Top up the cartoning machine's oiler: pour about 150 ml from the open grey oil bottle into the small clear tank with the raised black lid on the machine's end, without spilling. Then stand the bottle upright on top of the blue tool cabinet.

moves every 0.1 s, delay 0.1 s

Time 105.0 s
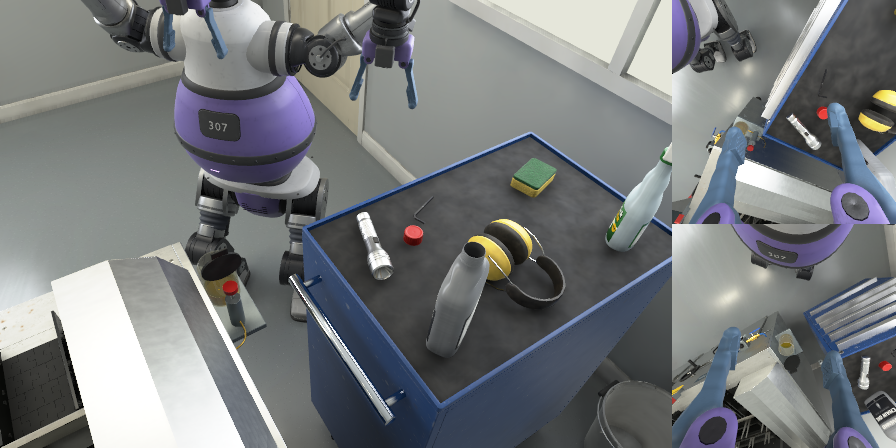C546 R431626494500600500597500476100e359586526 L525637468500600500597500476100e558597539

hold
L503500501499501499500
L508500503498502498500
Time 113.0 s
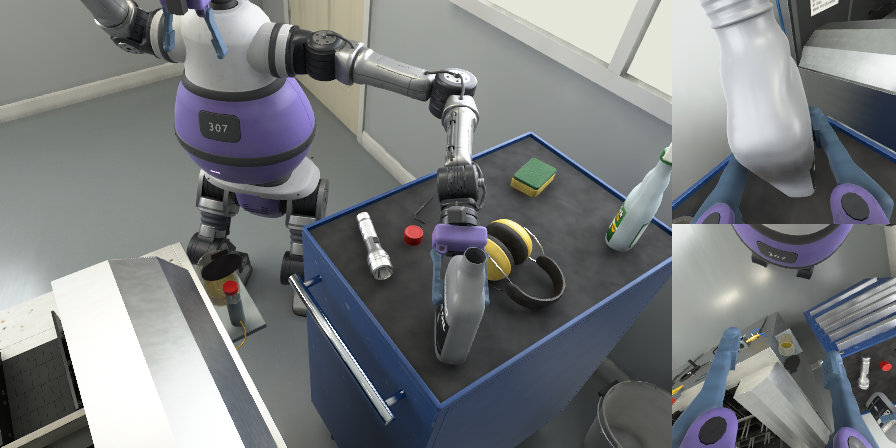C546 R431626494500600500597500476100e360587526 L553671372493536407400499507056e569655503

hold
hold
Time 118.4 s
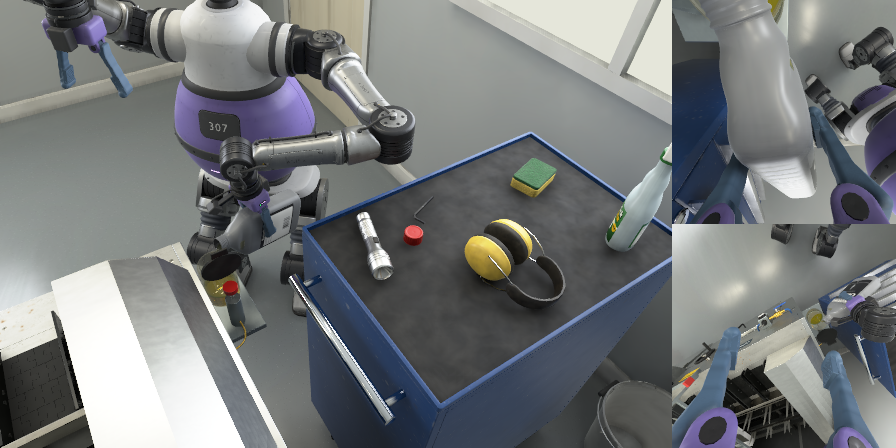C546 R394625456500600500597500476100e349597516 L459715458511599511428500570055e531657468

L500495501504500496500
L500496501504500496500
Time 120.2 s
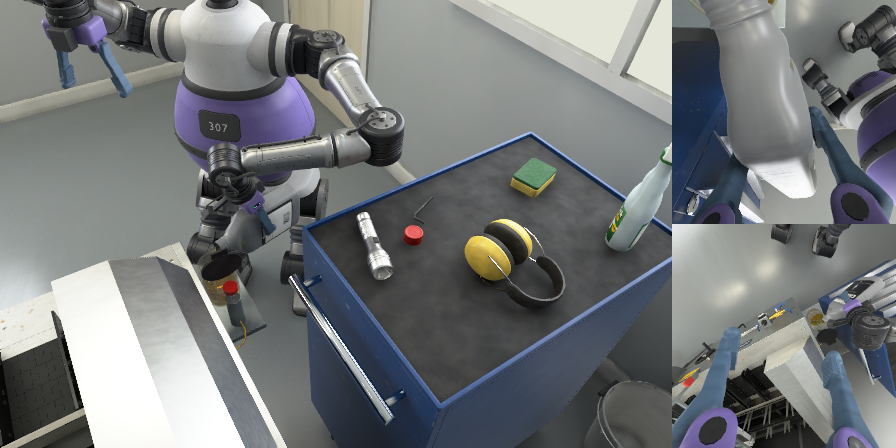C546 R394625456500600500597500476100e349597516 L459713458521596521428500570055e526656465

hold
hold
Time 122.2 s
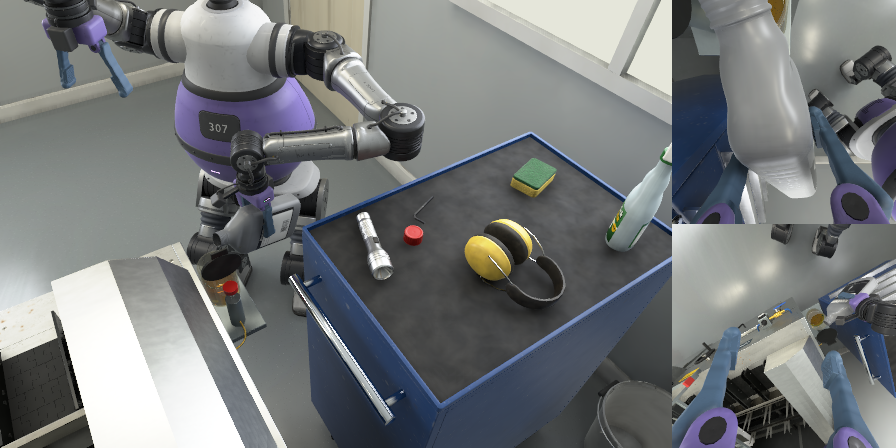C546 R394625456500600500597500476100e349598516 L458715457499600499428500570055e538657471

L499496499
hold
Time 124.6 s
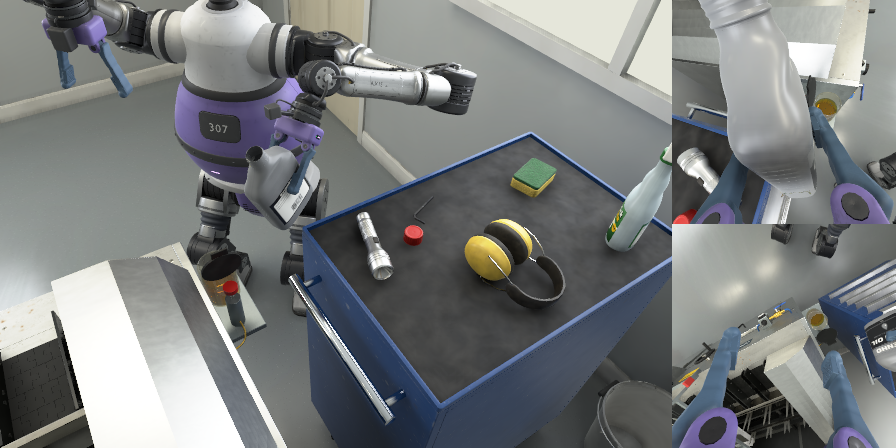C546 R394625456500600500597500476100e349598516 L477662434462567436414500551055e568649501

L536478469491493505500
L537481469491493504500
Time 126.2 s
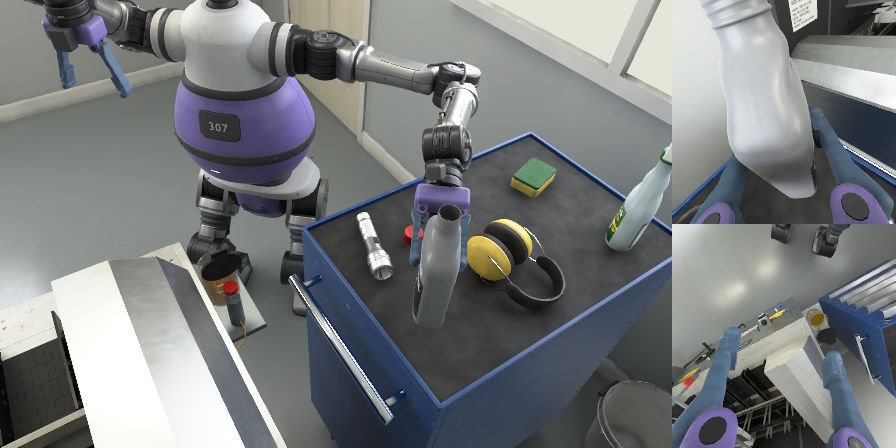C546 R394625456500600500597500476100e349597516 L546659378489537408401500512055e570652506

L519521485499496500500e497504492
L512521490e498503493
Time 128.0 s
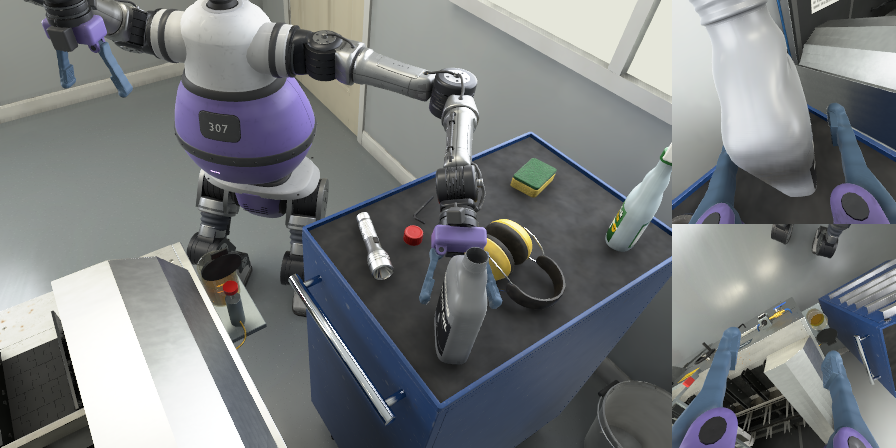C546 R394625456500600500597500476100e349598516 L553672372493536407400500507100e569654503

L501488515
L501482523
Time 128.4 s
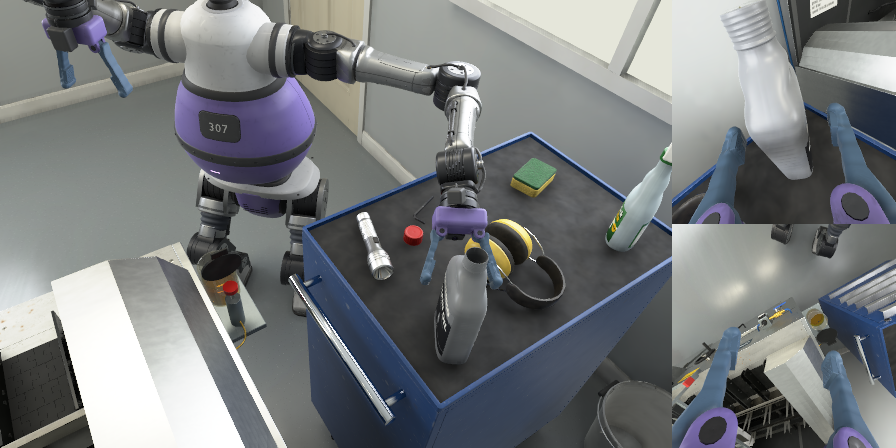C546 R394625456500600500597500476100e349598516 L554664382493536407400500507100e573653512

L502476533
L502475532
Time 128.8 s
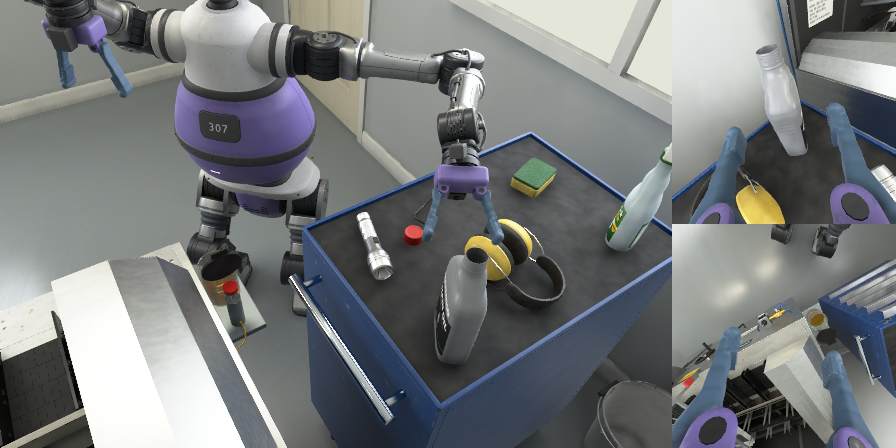C546 R394625456500600500597500476100e349598516 L555653396494536407400500507100e577651524

L501484521
L501490513
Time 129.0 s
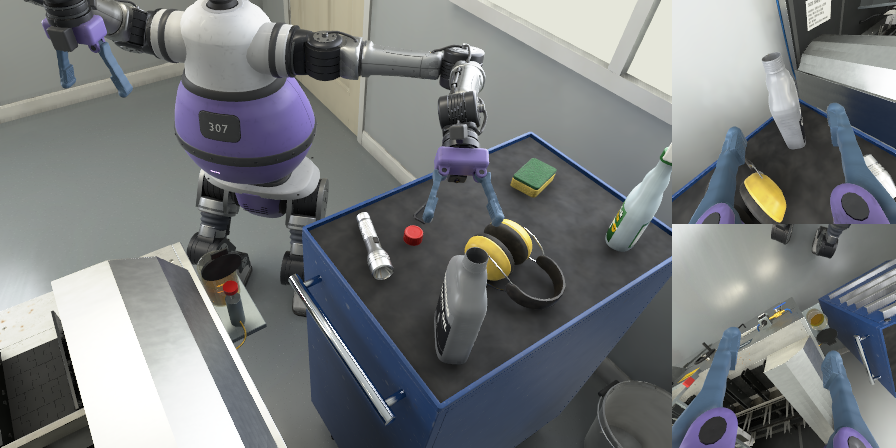C546 R394625456500600500597500476100e349598516 L556649401493536407400500507100e578651528

L501495507
L500498502
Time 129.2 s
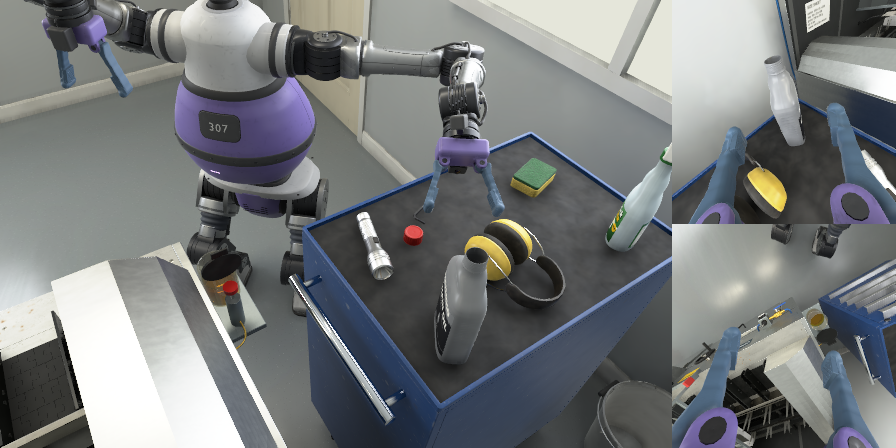C546 R394625456500600500597500476100e349598516 L556648403493536407400500507100e578651529

hold
hold
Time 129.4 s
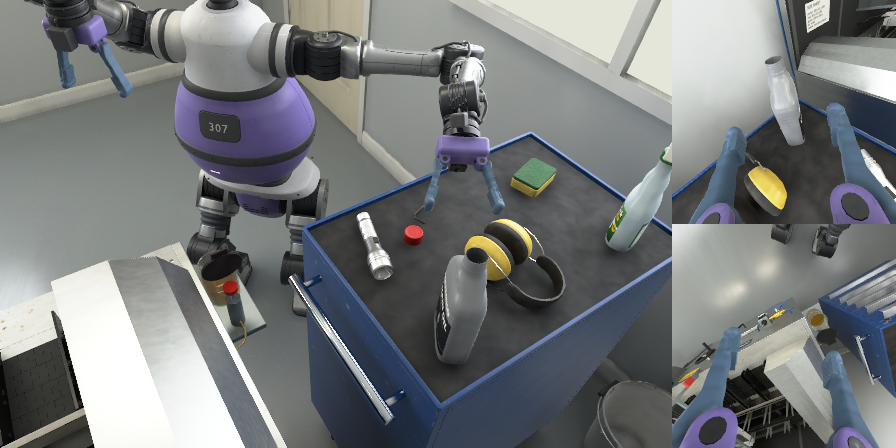C546 R394625456500600500597500476100e349598516 L556648403493536407400500507100e578651529

hold
hold
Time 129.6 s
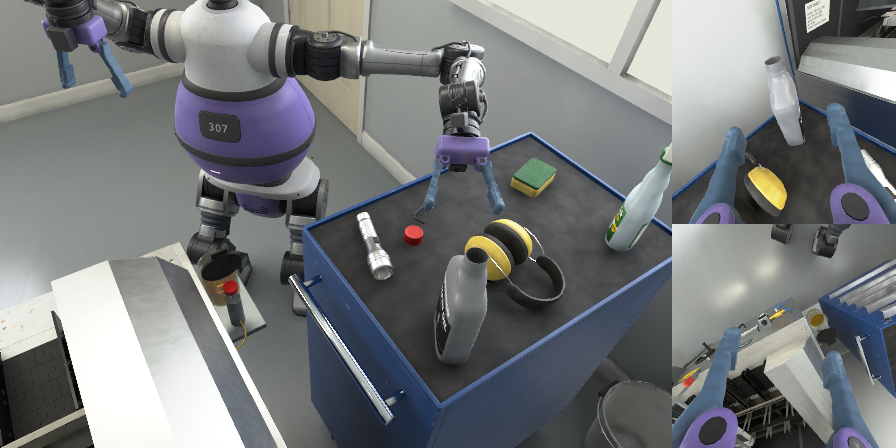C546 R394625456500600500597500476100e349598516 L556648403493536407400500507100e578651529

hold
hold
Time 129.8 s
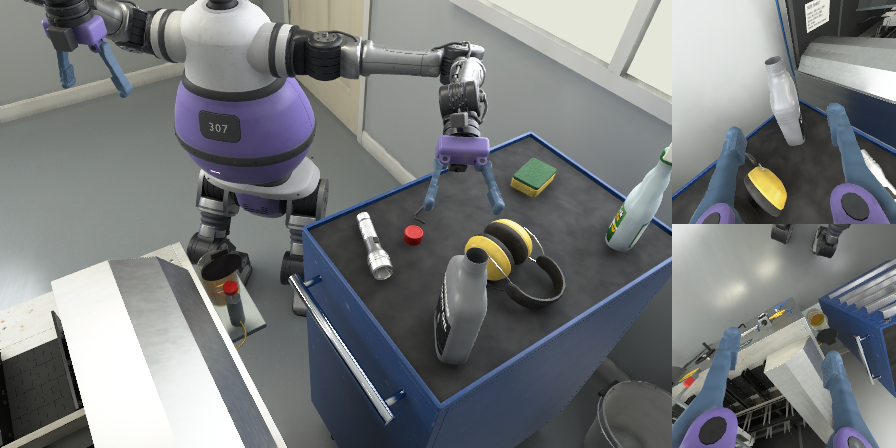C546 R394625456500600500597500476100e349598516 L556648403493536407400500507100e578651529

hold
hold
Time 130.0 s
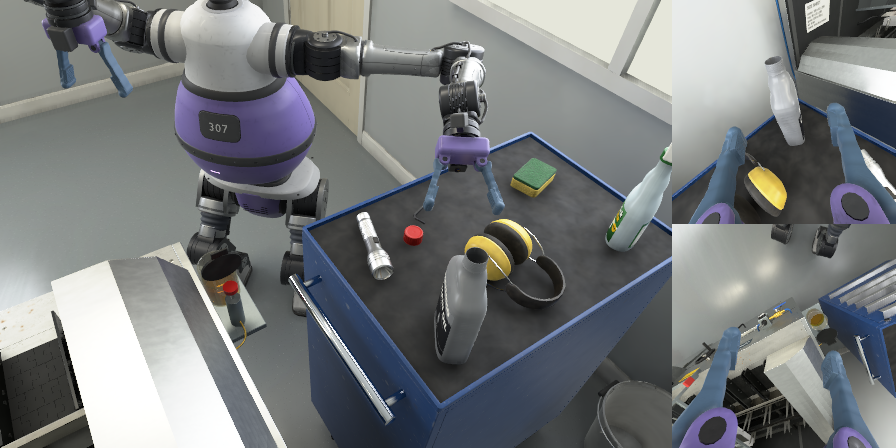C546 R394625456500600500597500476100e349598516 L556648403493536407400500507100e578651529

hold
hold
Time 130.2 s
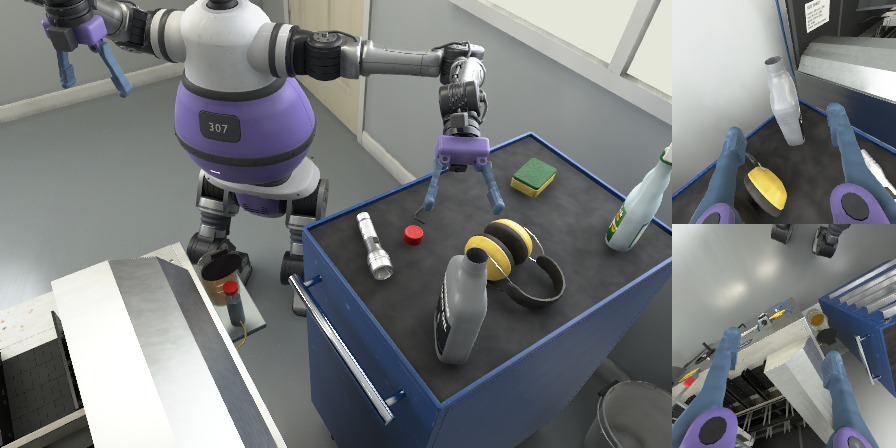C546 R394625456500600500597500476100e349598516 L556648403493536407400500507100e578651529

hold
hold
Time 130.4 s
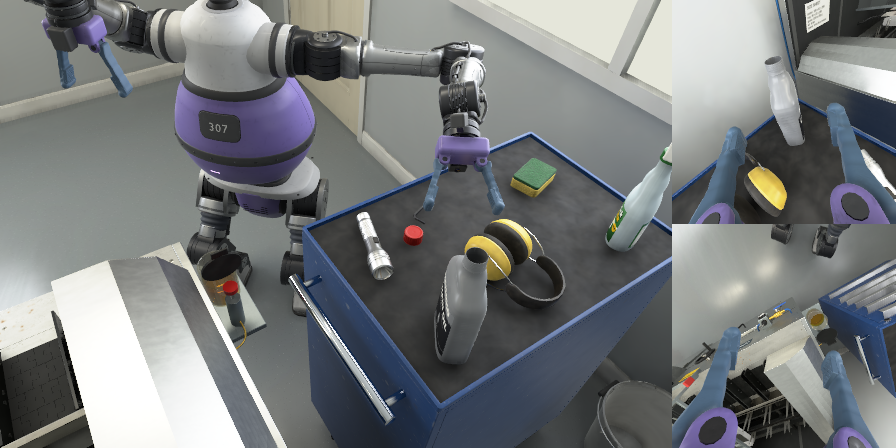C546 R394625456500600500597500476100e349598516 L556648403493536407400500507100e578651529

hold
hold
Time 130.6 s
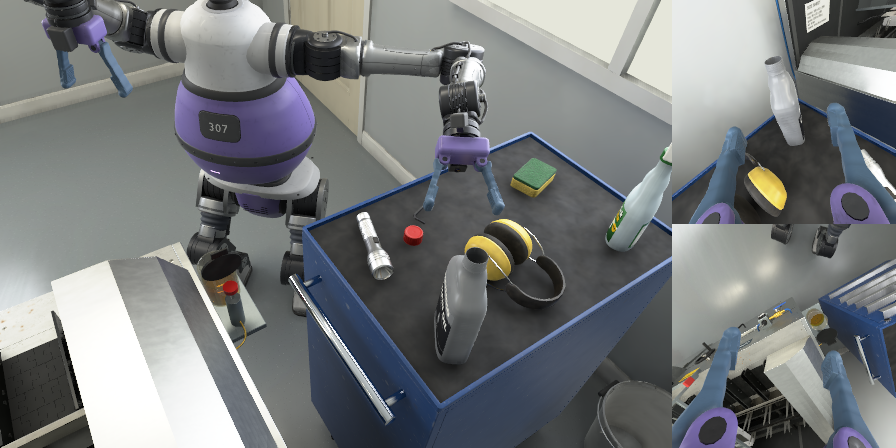C546 R394625456500600500597500476100e349598516 L556648403493536407400500507100e578651529

hold
hold
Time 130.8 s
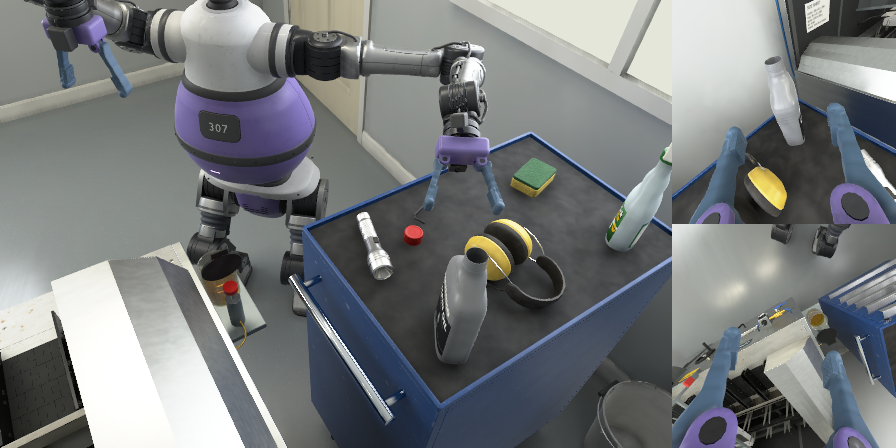C546 R394625456500600500597500476100e349598516 L556648403493536407400500507100e578651529

done
